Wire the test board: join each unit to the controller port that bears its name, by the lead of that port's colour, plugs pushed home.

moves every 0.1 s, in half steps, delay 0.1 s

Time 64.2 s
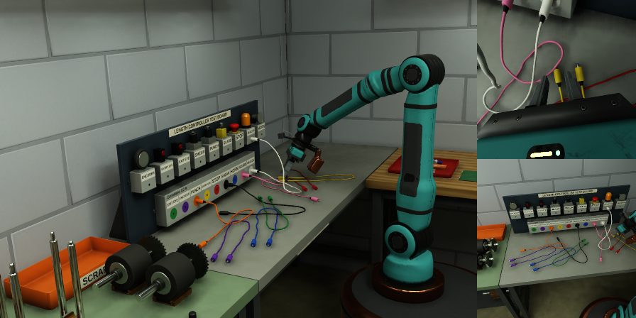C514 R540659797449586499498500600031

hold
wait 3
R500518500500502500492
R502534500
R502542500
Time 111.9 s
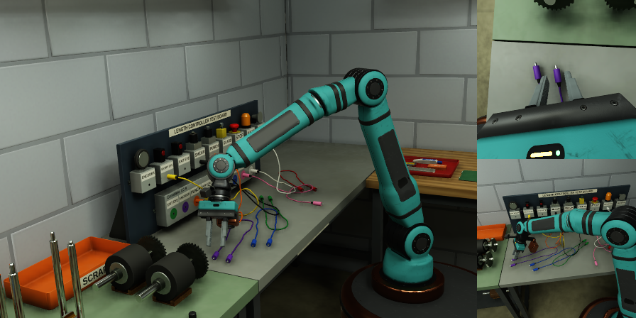C514 R477660619489587451402500522031

R502530500
R502516500
hold
R502500502
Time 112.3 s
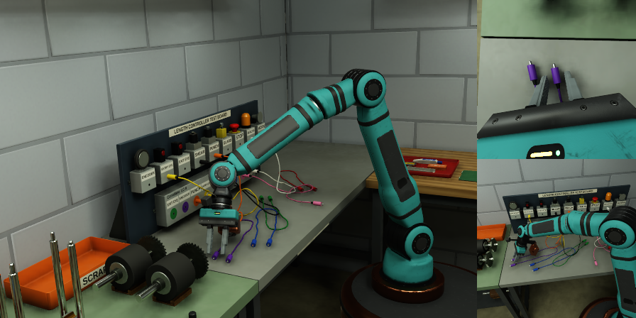C514 R477666619488587452403500523031

hold
R502498502500500500468
hold
hold
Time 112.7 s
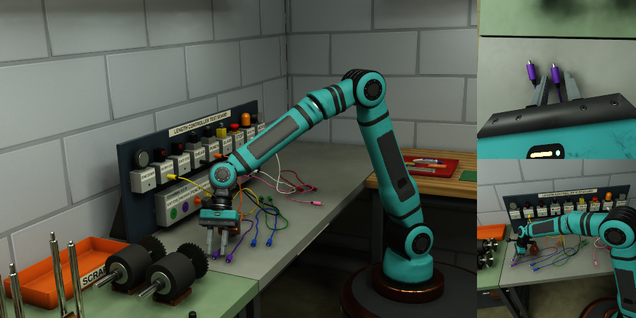C514 R477666619488587452403500523019

hold
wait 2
R504474500
R506448501
R515412504500496500500
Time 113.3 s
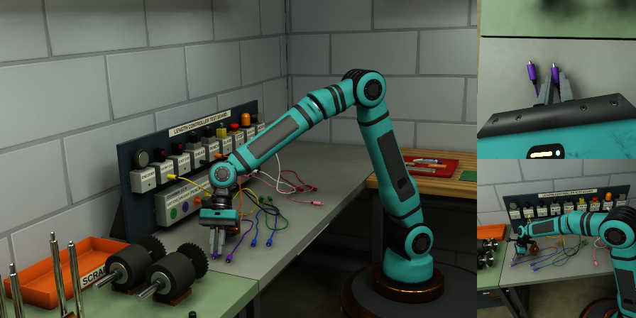C514 R477664619488587452403500523013

R525388511498488500500
R536374520498468500500
R544374529500444500500
R542396534500422500500
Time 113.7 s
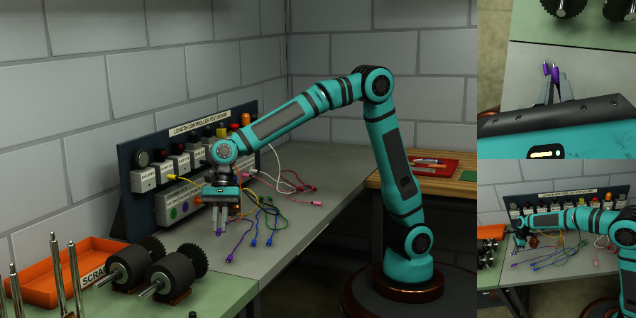C514 R482643622496586450400500508013

R534424534500408498500
R522450536500402498500
R514464539500400498500
R510470539500400498500
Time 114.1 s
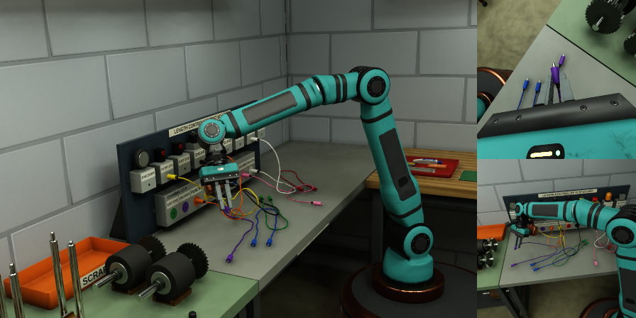C514 R486633627520587454408500460013

R506474540500400498500
R501478542500400498500
R497482543500400498500
R493484545500402498500
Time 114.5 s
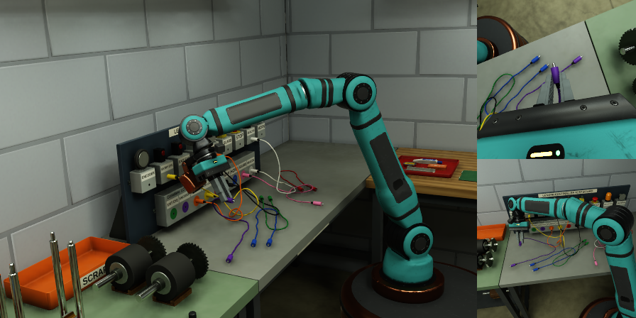C514 R487628634542587473447500415013

R491482545500402500500
R487482548500402500500
R483482548500400500500
R478482551502400500500
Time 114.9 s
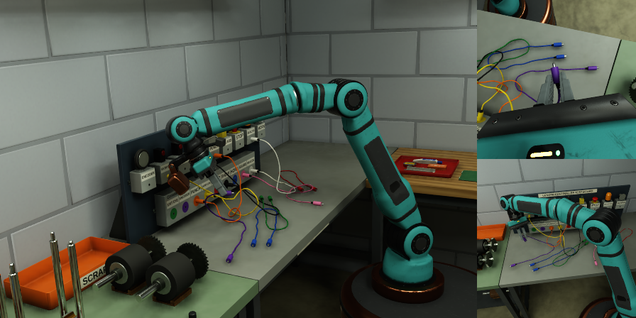C514 R485626643550586501503500400013

R472480551502402500500
R468478554502402500500
R462472559500402500500
R459468563500400500500
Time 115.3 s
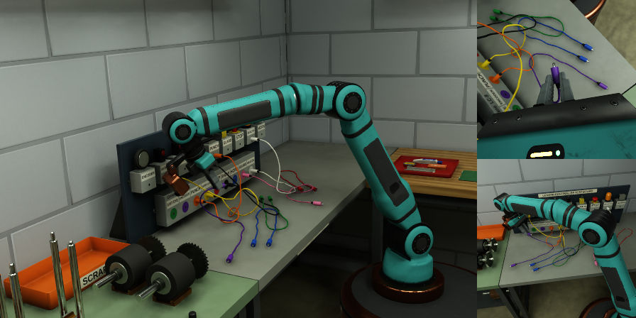C514 R479623652541586530559500419013

R453462568500400500500
R446462572502400500500
R440462579500402502500
R443474583500402502500
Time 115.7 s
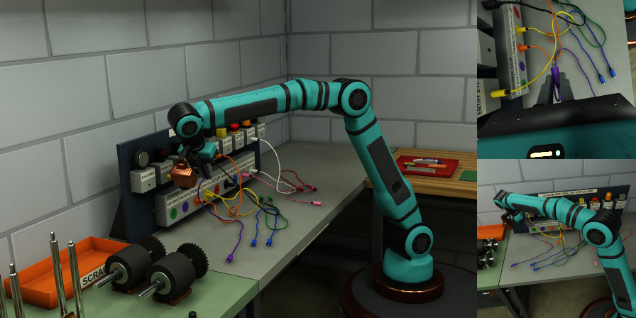C514 R469616665514586549596499474013

R447494582500402502500
R460530573500400502500
R475568561500400502500
R493604547498402502500
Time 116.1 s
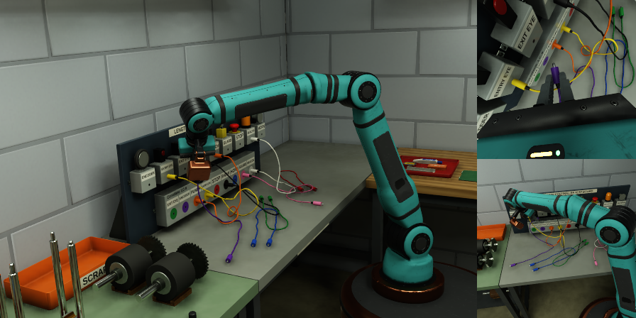C514 R461618677488586550597499525013

R504626536498406502500
R509636527498412502500
R506632521498422502500
R496608521498440500500
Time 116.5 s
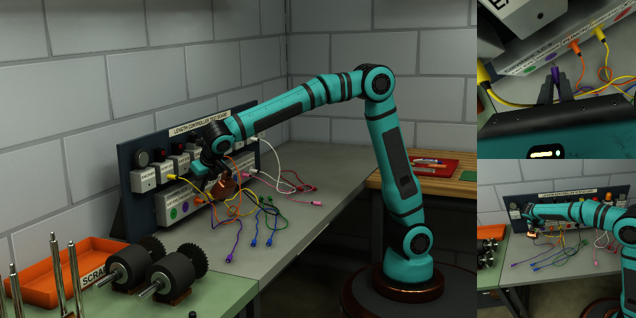C514 R461639684463586536569499573013

R488578519498460500500
R484546518498478500500
R485522512
R491504507500496500500
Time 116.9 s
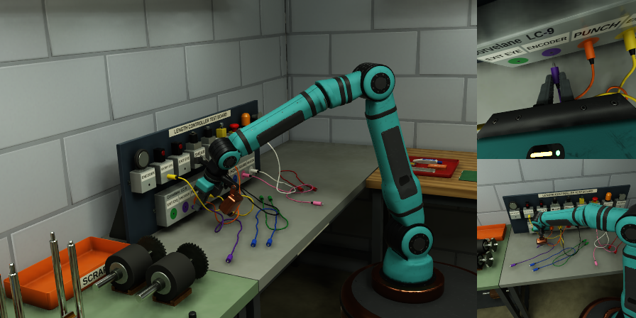C514 R459653687455586525549500587013

R496498502
hold
hold
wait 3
R492496505
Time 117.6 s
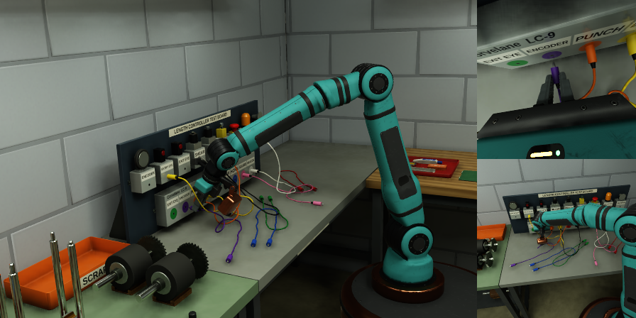C514 R458653688455586525548500587013

R483496512
R481496512
R485496510
R487496508
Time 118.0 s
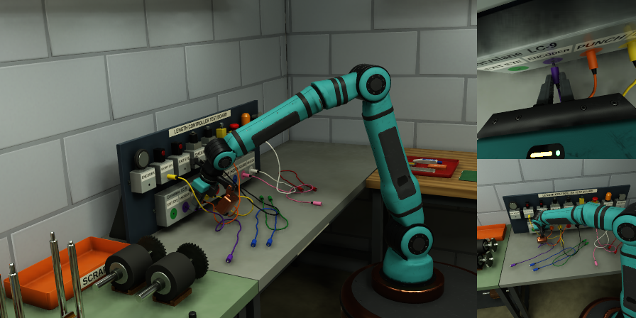C514 R455653689456586525548500587013

R487496510
R487498510
R487498510500500502500
R489498507
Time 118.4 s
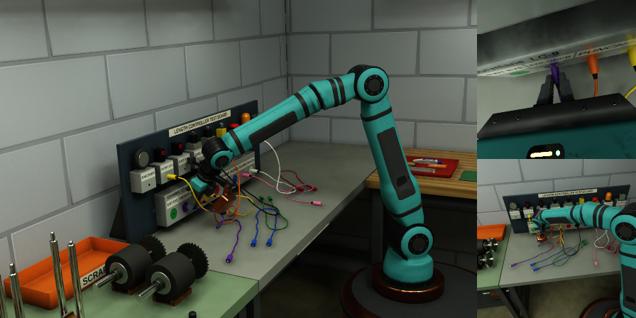C514 R453653690456586525549500587013

hold
R500498502
R504498500
hold
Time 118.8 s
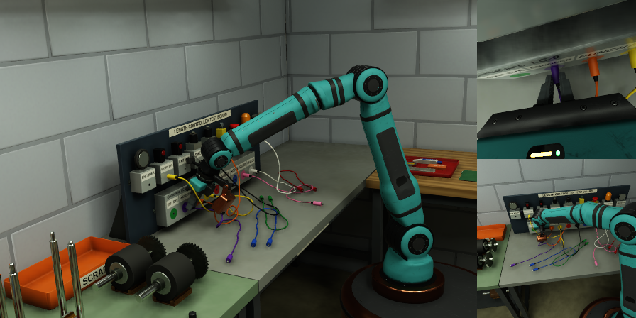C514 R453653691456586525549500587013

R506498499
hold
hold
R504496500500502500519
hold
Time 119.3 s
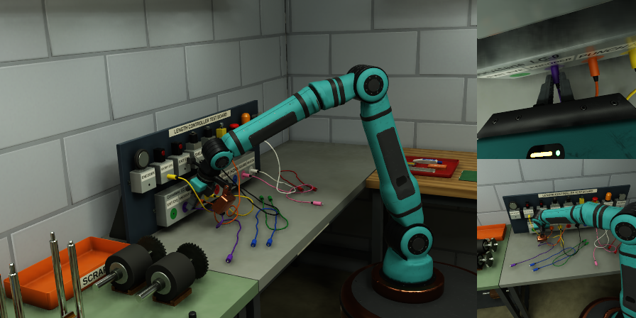C514 R453653691455586525548500588015

hold
hold
R510488497500502500500
R525472489500506500500
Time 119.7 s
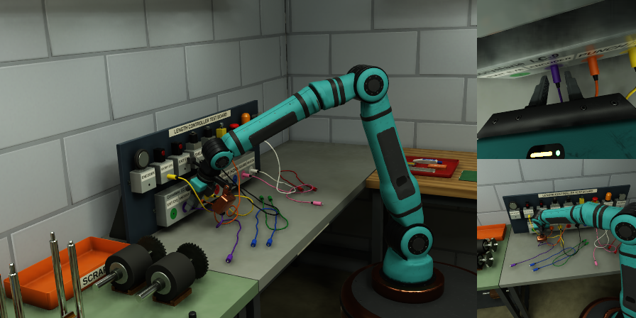C514 R453653691455586525549500587032

R544448479500514500500
R563426469500524500500
R576408463500542500500
R586400460500562500500
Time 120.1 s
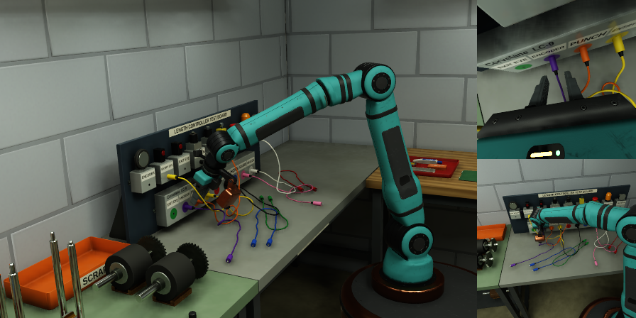C514 R460644687458586529557500582032

R584406460500580500500
R575422466500592500500
R561444471500598498500
R553460474500600498500
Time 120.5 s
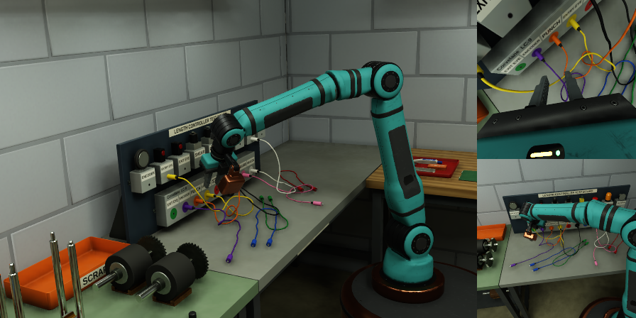C514 R474629680475586545588501547032

R551472474500600498500
R551482472500600500500
R553492468500600500500
R554500464500602500500
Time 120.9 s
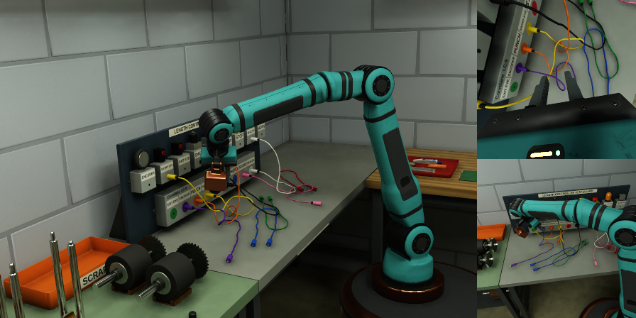C514 R484625674509586550598501482032

R556508460500602498500
R558516457500600498500
R557522455500600498500
R557526453500600500500
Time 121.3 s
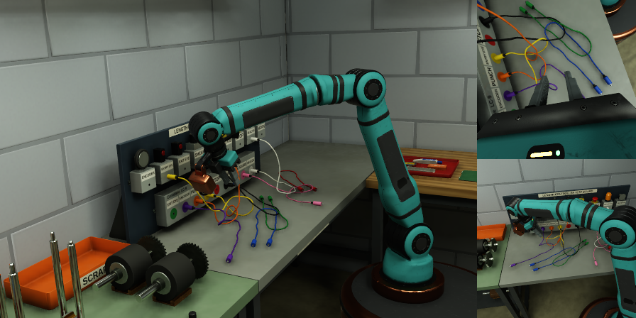C514 R492627668533586539576500435032

R557528451500600500500
R555528450498600500500
R551528450498600500500
R547526450498600500500
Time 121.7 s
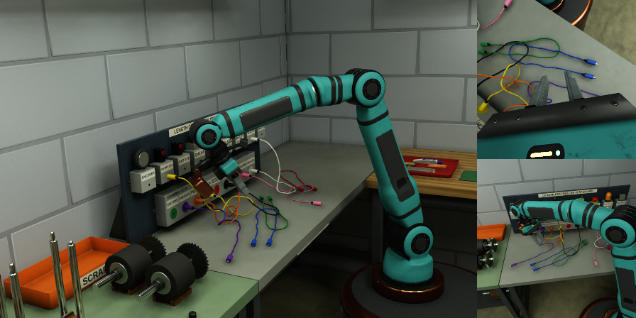C514 R501632659549586513525501403032

R543528453500600500500
R539528455500600500500
R536530458500600500500
R532530460498598500500
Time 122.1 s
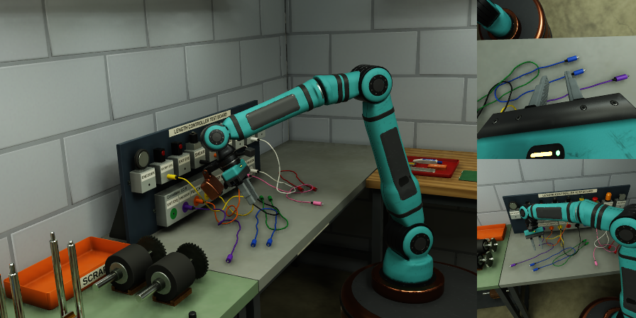C514 R509638650546586480459501409032

R530532462498598502500
R526532465500598502500
R524534467500600502500
R521536470500600500500
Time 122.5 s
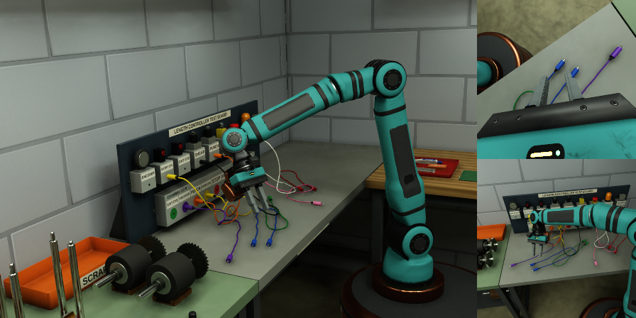C514 R513644644530586459419501442032

R519540474500598500500
R520542478500594500500
R518544480500582502500
R515542486500566502500
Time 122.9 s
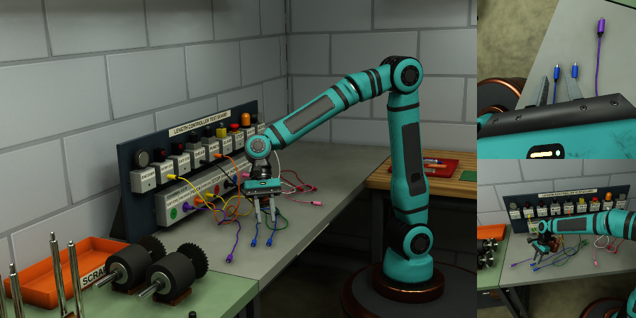C514 R516651640503586450400501497032

R509538491500546502500
R506530495500526500500
R504518498
hold
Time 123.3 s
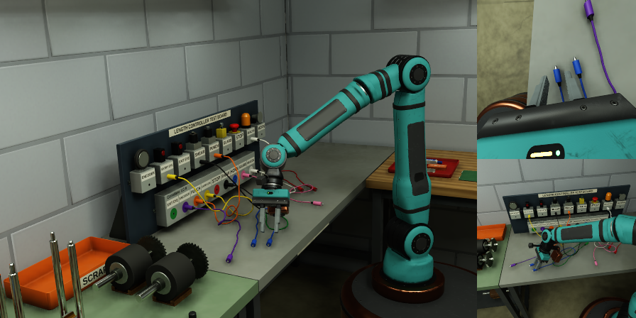C514 R517658638489586451403501523032

hold
hold
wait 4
R502516500502498502500
R502532500502496502500
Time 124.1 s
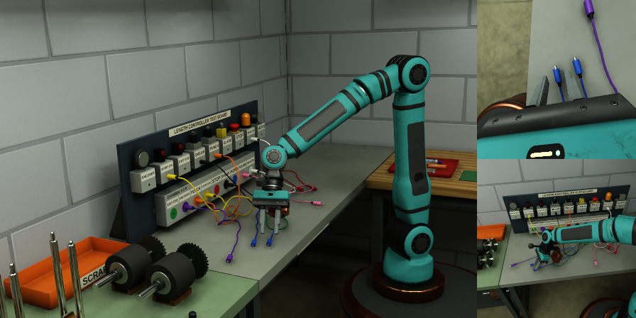C514 R517659638489586451403500523032

R502540500
R502530500
R502516500
R502506500
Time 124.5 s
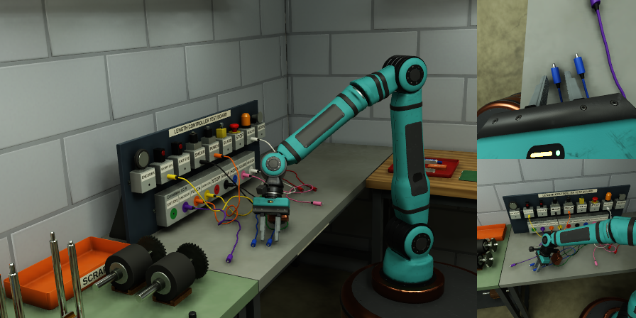C514 R517665638489587451402500522032

hold
hold
R502498500500500500468
hold
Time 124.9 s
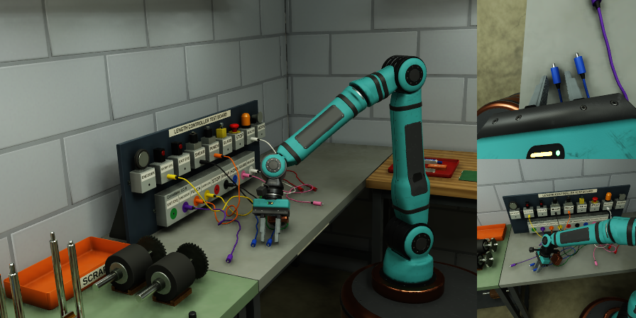C514 R517666638489587452402500522030

hold
hold
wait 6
R502474500500502500500
R500446500498506500500
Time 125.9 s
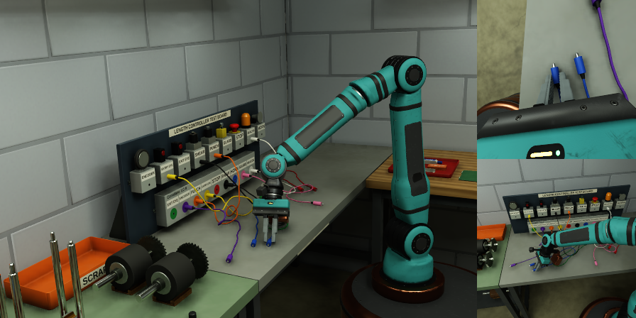C514 R517666638489587452402500522013

R498408498498512498500
R498382496498520496500
R493358491497528494500
R491346489497534494500
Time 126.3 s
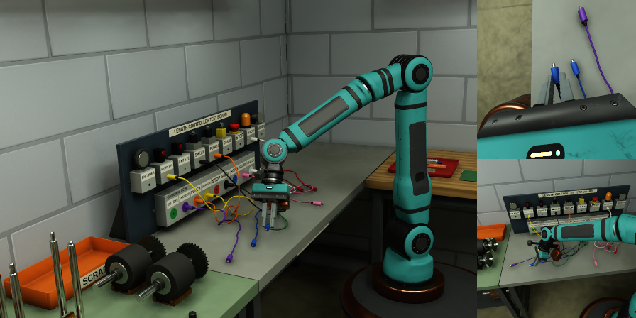C514 R517650637486587452405502530013

R486340485495538494500
R486340485495540494500
R484340484493540495500
R484340484493538495500
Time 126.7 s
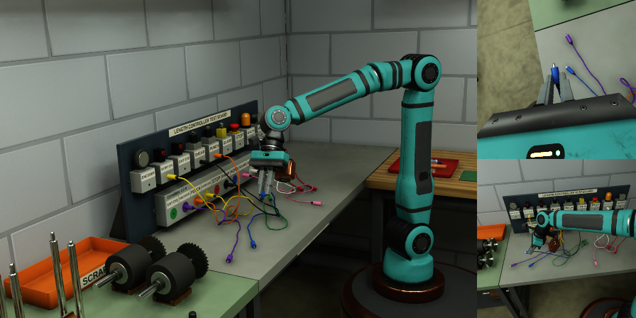C514 R514623635479586454414506551013

R484340486493536495500
R485340496494534497500
R491346523494534497500
R498360557492534497500
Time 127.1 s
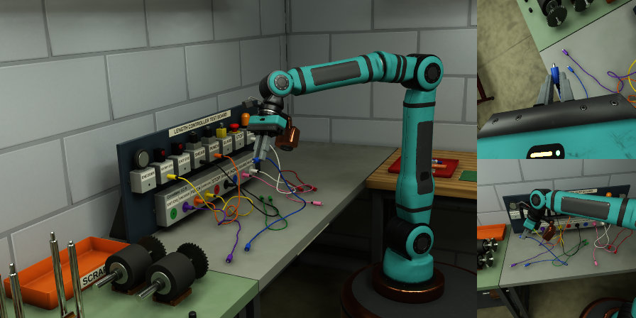C514 R511595633472585457428511568013

R509390598492534499500
R516424627492534499500
R522464646494536499500
R525494654494538497500
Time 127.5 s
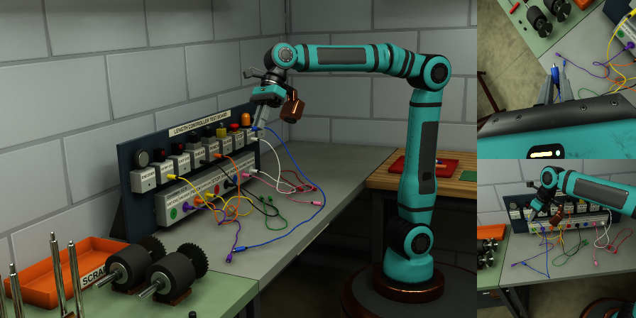C514 R512577654463584459446516582013

R527520656494538497500
R527536656494538499500
R525548654496538498500
R523556652496540498500
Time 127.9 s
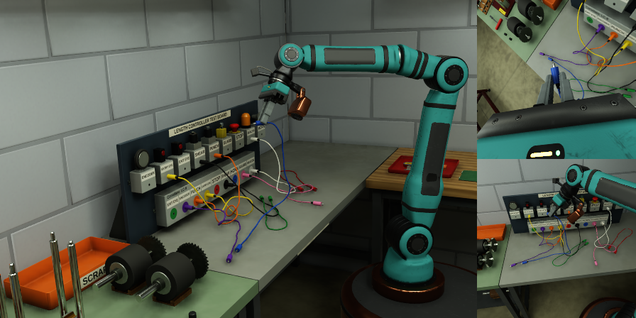C514 R517581681455582464466521591013

R519562651496540498500
R517568649494538499500
R514574645494536501500
R512580642494536501500
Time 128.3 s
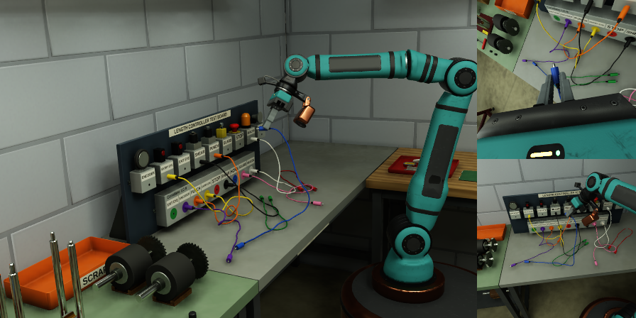C514 R520591703449581471484525596013

R507588636494534503500
R501594633492534503500
R494604625492534505500
R487612618492534503500
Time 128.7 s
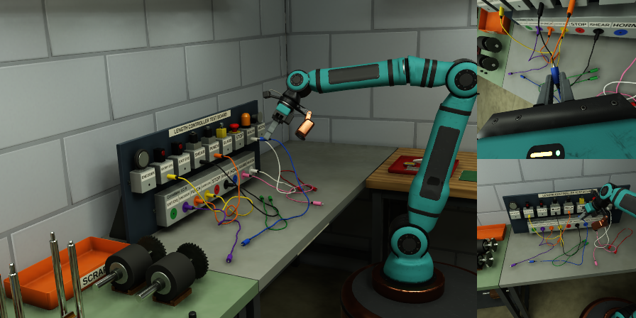C514 R521606727443579477503530595013

R480618611494536501500
R474624606494538499500
R466630594496540496500
R457632585495540494500
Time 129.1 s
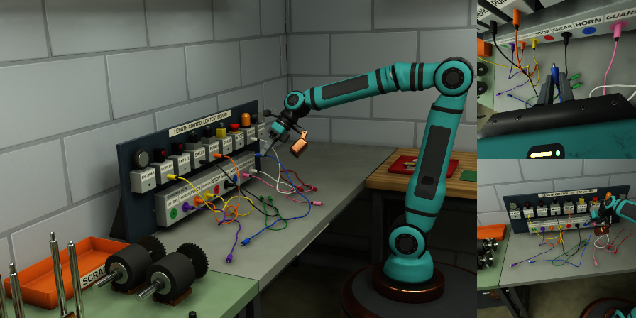C514 R517626746438578487523534591013

R448628572495534492500
R441618563495528492500
R439590551497520494500
R446560540
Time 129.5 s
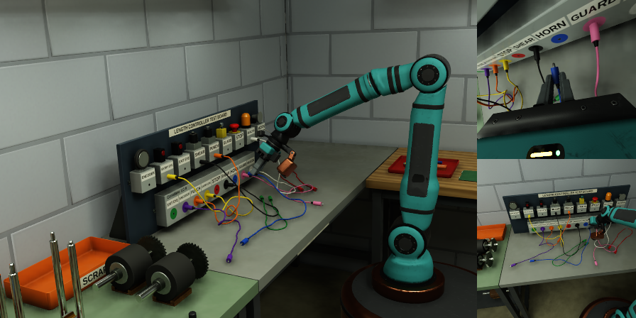C514 R507648759440580496542536583013

R461528527
R476512517500502500500
R489502507
hold
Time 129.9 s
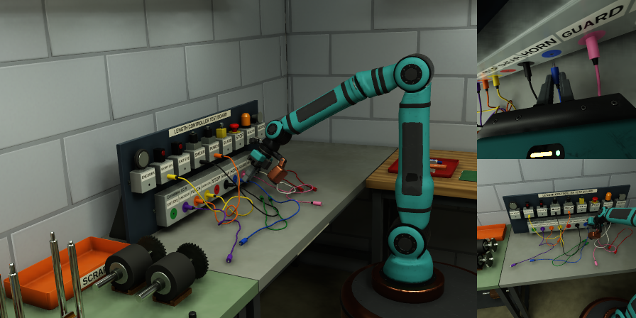C514 R501653764441580498546536581013

hold
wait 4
R491496505
R481496510
R479496510
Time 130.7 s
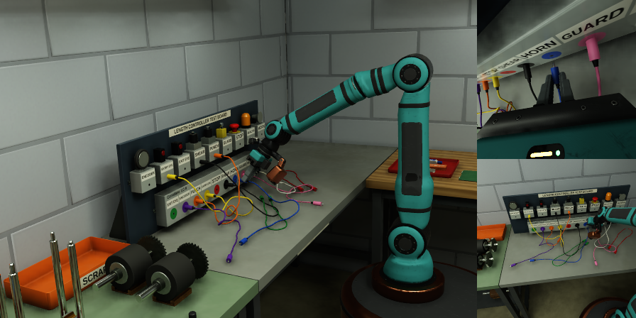C514 R499653765441580498546536581013

R485496508500500502500
R489496507
R487496508
R485496510
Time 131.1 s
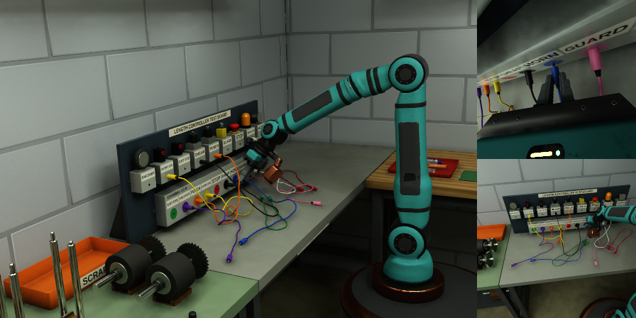C514 R496653766440580498546536581013

R485496510
R485496508
hold
R494498503
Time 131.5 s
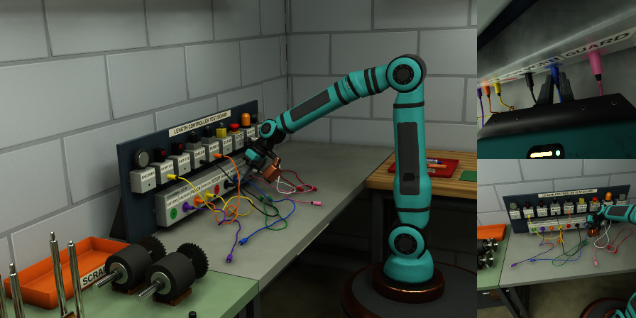C514 R495653767441581497546536581013

R502498498
hold
hold
hold
